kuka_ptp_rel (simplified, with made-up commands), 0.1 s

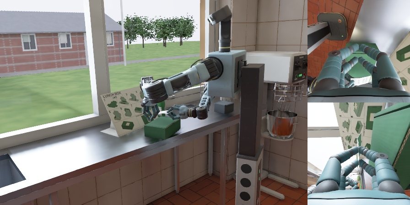R joints 38 22 -106 109 -52 -99 -78, 409 -20 1069, 100 0 -9, -9 0 -100, 0, tips 18 -5 129, 19 4 130, -19 5 130, -19 -5 130. L joints 63 51 -74 110 77 -85 -123, 438 167 1082, 0 -13 -99, 100 1 0, 0, tips 18 7 130, 19 -7 130, -19 -8 130, -19 5 130. Torso joints 897. Base. Camera -362 1515 1553, 49 -84 -24, -87 -49 -4

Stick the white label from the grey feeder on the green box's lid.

R: PTP_REL {A1 -0.39, A2 0.24, A3 1.38, A4 1.19, A5 3.63, A6 0.72, A7 -1.31}
L: PTP_REL {A1 1.09, A2 -5.32, A3 -0.77, A4 -4.35, A5 -0.82, A6 -1.40, A7 0.87}
L: GRIP(0.2)
